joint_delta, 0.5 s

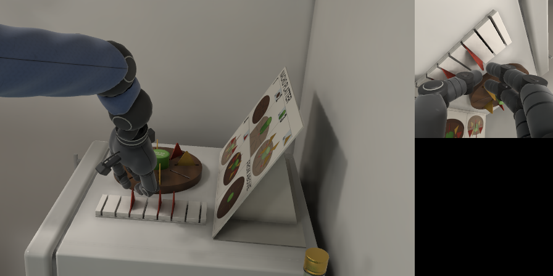R joints 114 48 -118 119 -43 22 29, 664 -90 72, -6 54 -84, -73 55 40, 4, tips 0 -14 176, 15 13 178, -15 12 178. Torso joints 586. Camera 839 -1066 607, -3 92 -39, 100 6 6

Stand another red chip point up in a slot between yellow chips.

R493499492501508490495496t500504500i500495500m500497500 T501
